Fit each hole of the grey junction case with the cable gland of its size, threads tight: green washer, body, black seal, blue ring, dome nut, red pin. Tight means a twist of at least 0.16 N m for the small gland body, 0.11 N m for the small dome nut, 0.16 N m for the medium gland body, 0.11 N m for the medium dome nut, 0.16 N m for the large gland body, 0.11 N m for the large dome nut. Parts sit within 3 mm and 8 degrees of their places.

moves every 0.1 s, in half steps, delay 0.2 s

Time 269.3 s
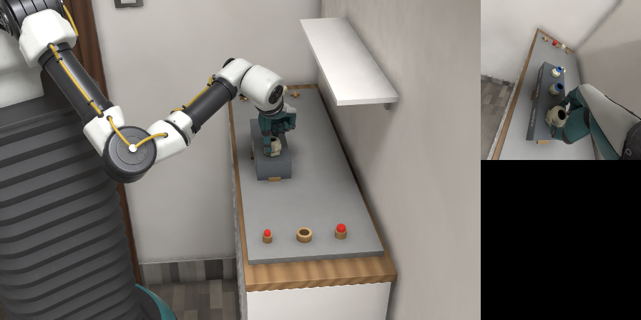C533 R511677540501600499526501597024t515519624i515574625m507543574r490540566l479539559e439641477

Rt500507499i501492499m500500499r500500499
Rt501513497i502485497m500500497r500500497l501500497
R499498502500506502500t501516496i502482496
R499498502500520502500m500500497r500500497
R498498500500546500500t501517496i502481495m500500497r500500497l501500498
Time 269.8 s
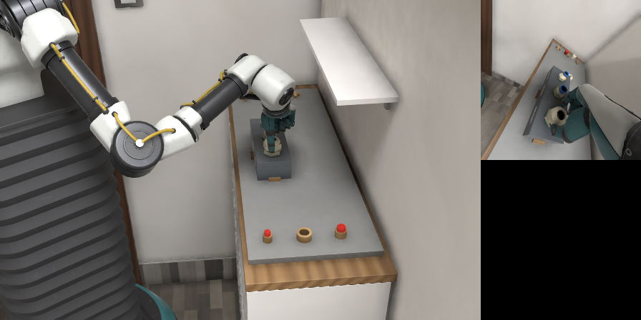C533 R511677541501600500512500599020t515522624i515572626m507543573r490540565l479539558e442641478

R498498500500576500500i502482495m500500497l500500498
R496498501500598500500t502518496m500500497r500500497l500500498
R498498500500610500500m500500497l500500498
R498498500500614498500m500500497r499500497l500501498
R498498500500614498500
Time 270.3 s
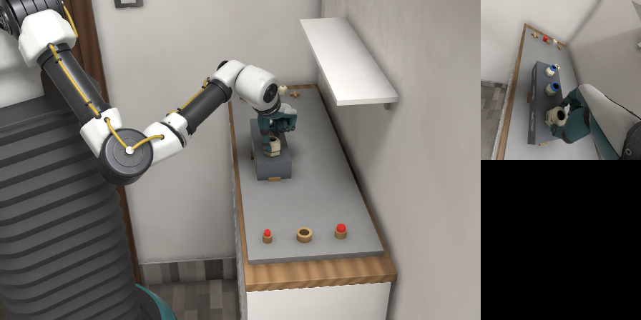C533 R511677541500600500554500584020t515522624i515571625m507543568r491540560l479539554e435644476

R498498500500614500500m500501498r500501498l500501499
R498498500500618500500
R498498500498622500500
R499498502498626500500m500501499r499501499l500501499
R497498503499624502500t500515497i502485497
